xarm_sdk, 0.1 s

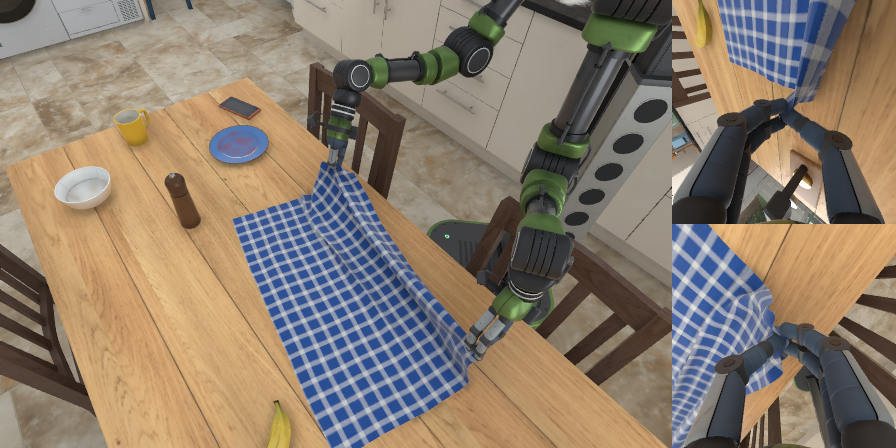R 587 163 878, 11 -3 -99, -14 -99 1, 0, tips 0 -6 145, 12 4 146, -12 5 146. L 245 643 880, 41 48 -78, -64 -45 -62, 0, tips 0 6 146, 12 -4 146, -12 -4 147. Camera 468 1002 1640, 9 -63 -77, -99 -14 0
right.set_servo_cartesian([586.9, 163.0, 878.0, 179.2, -6.3, -8.2])
right.set_gripper_position(0)
right.move_thumb(0.0, -6.5, 145.1)
right.move_index(11.5, 4.2, 146.2)
right.move_middle(-11.5, 4.7, 146.2)
left.set_servo_cartesian([244.9, 643.4, 880.2, -141.5, 6.9, -49.5])
left.set_gripper_position(0)
left.move_thumb(0.0, 6.3, 145.5)
left.move_index(11.5, -4.3, 145.9)
left.move_middle(-11.5, -4.2, 147.2)

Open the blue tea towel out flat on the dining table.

right.set_servo_cartesian([566.6, 145.9, 851.1, 174.4, -4.7, -5.8])
right.move_thumb(0.0, 17.7, 130.6)
right.move_index(11.5, -15.4, 135.7)
right.move_middle(-11.5, -14.2, 136.3)
left.set_servo_cartesian([224.4, 626.4, 851.5, -148.2, 7.1, -52.3])
left.move_thumb(0.0, -19.2, 129.6)
left.move_index(11.5, 13.1, 136.0)
left.move_middle(-11.5, 17.9, 134.8)
